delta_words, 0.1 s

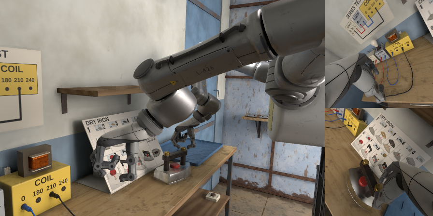R 105 326 1074, 1 100 1, -98 0 19, 16, tips 16 28 122, 18 74 124, 7 47 78, -11 43 69. L -110 238 537, -16 99 -4, 98 16 -12, 19, tips 16 -26 122, 17 -75 123, 6 -47 80, -11 -43 71. Base. Camera 448, 0 13 99, 100 -3 0

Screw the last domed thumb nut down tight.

R left 1 away 1 tipnear 1 ccw 25 open 1t500499501i500500500m500500502r500500501 L right 0 tipaway 0 open 1t499500500i499500500m500500500r500500500 B500500500
